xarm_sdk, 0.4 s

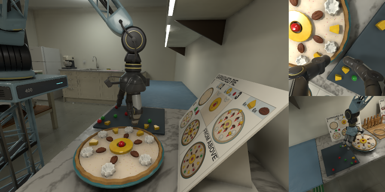R 651 -125 94, -1 1 -100, -42 91 1, 29, tips 0 -27 176, 30 123 158, 0 25 179, -30 124 158. Camera 714 -603 305, -4 97 -25, 100 5 3
arm.set_servo_cartesian([651.4, -124.8, 93.8, 179.3, -0.2, -155.3])
arm.set_gripper_position(160)
arm.move_thumb(0.0, -27.0, 176.2)
arm.move_index(30.3, 122.8, 158.5)
arm.move_middle(0.0, 25.0, 178.5)
arm.move_ring(-30.3, 123.7, 157.9)

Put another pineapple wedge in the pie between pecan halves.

arm.set_servo_cartesian([726.8, -78.9, 78.7, 179.7, -0.5, -154.9])
arm.set_gripper_position(163)
arm.move_thumb(0.0, -27.8, 176.1)
arm.move_index(30.3, 124.8, 157.5)
arm.move_middle(0.0, 25.6, 178.5)
arm.move_ring(-30.3, 125.7, 155.9)
